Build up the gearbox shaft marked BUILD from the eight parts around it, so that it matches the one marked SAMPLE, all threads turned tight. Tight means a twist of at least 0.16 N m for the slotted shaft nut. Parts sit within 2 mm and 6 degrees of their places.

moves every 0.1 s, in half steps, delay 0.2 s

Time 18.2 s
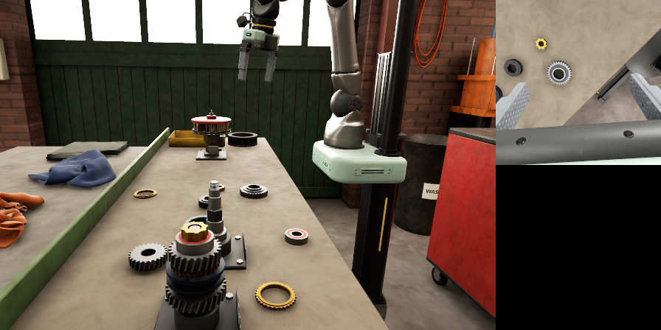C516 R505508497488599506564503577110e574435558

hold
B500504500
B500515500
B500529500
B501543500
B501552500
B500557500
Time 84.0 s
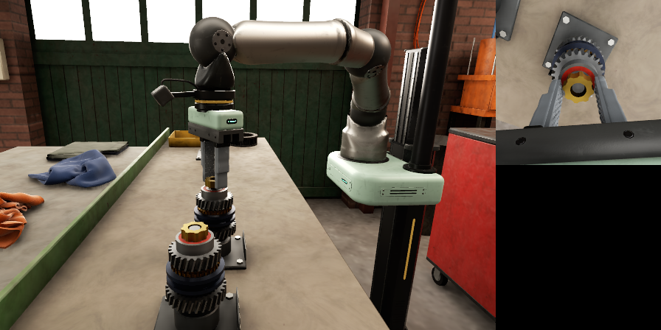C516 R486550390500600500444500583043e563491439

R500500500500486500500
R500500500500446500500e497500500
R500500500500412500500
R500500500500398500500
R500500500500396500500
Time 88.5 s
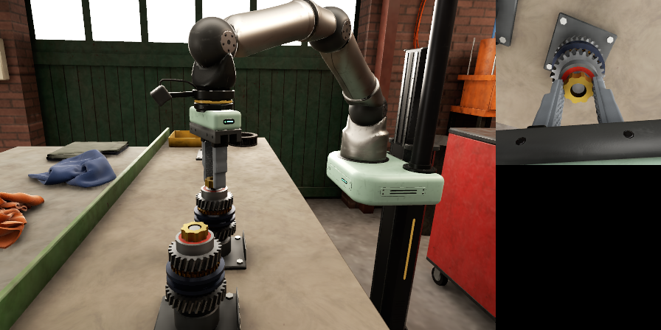C516 R486550390500600500458500591030e546478457

R500500500500604500500e517504486
R500500500500604500500
R500500500500604500500
R500500500500602500500
R500500500500604500500
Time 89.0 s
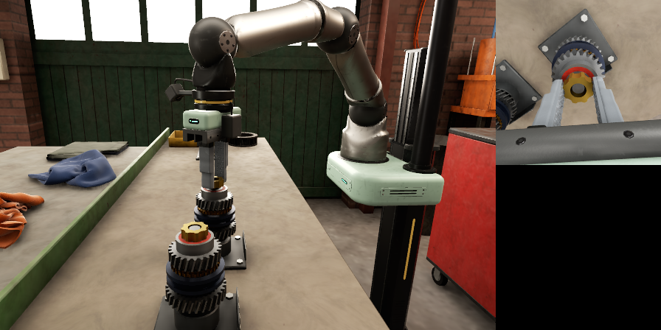C516 R486550390500600500554500584030e549478454

R500500500500604500500e516508484
R500500500500604500500
R500500500500604500500
R500500500500604500500
R500500500500604500500
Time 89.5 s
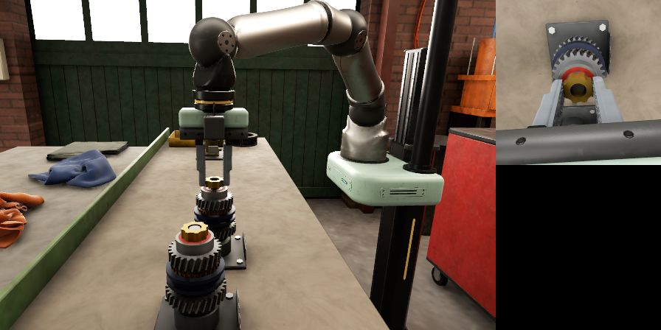C516 R486550390500600500600500501030e553480450

R500500500500604500500
R500500500500602500500e513512484
R500500500500604500500
R500500500500604500500
R500500500500604500500
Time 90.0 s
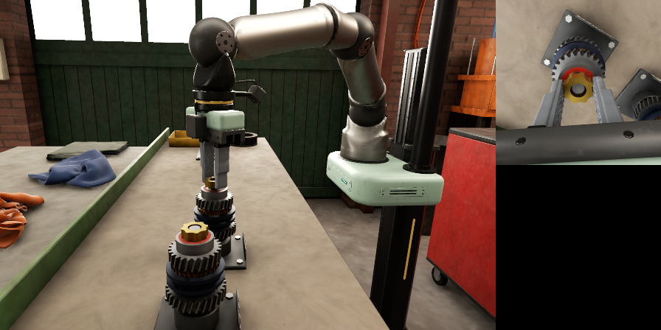C516 R486551390500600500555500417030e556482447

R500500500500604500500
R500500500500604500500
R500500500500602500500e510512487
R500500500500604500500
R500500500500604500500
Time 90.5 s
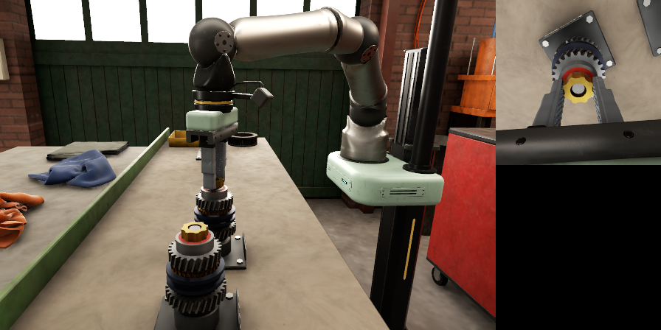C516 R486551390500600500460500408030e558485445

R500500500500604500500
R500500500500604500500e508514489
R500500500500604500500
R500500500500604500500
R500502500500604500500
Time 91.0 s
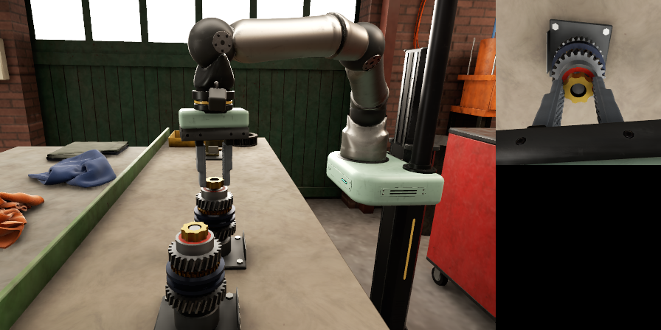C516 R486551390500600500401500484030e560488442

R500502500500604500500
R500502500500604500500e508516489
R500500500500590500500
R500500500500550500500
R500500500500516500500
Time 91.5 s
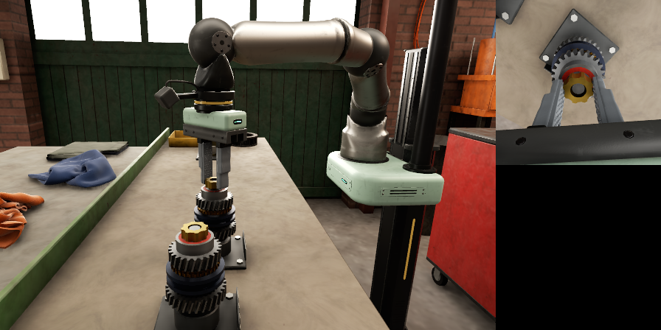C516 R486551390500600500432500574030e562491439

hold
hold
R500500500500500500513
hold
hold
hold
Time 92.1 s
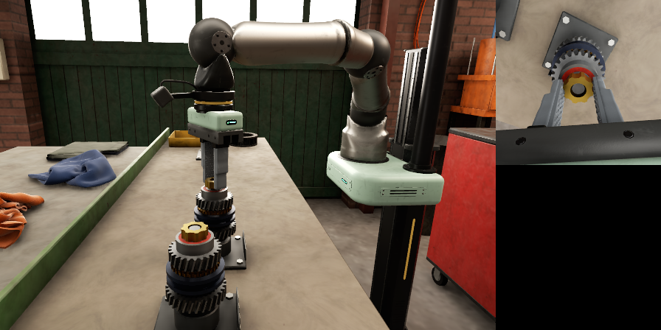C516 R486551390500600500443500582038e562492439

R500500500500486500500
R500500500500446500500e500500500
R500500500500412500500
R500502500500398500500
R500500500500396500500
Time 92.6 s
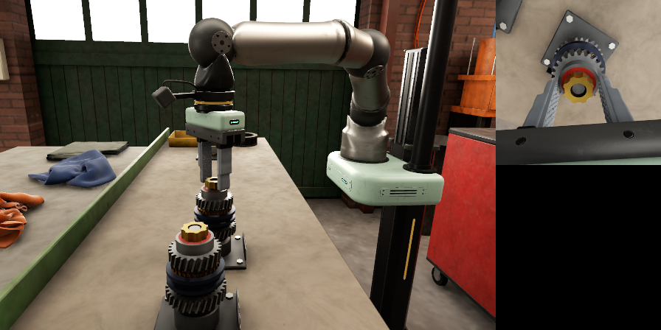C516 R486551390500600500429500571043e562492439

R500500500500396500500
R500500500500396500500e496492507
R500500500500396500500
R500500500500396500500
R500498500500396500500
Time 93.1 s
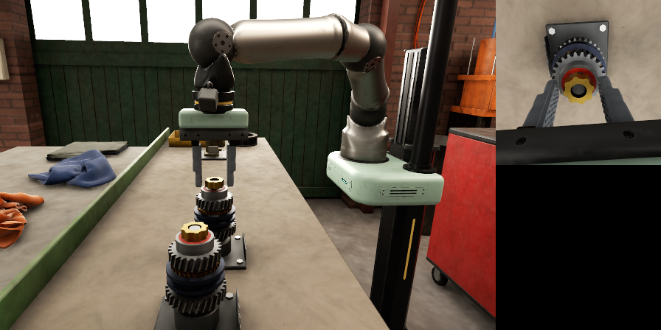C516 R486551390500600500402500479043e561488441

R500500500500398500500
R500500500500396500500e494492506
R499500501500396500500
R500500500500398500500
R500500500500398500500
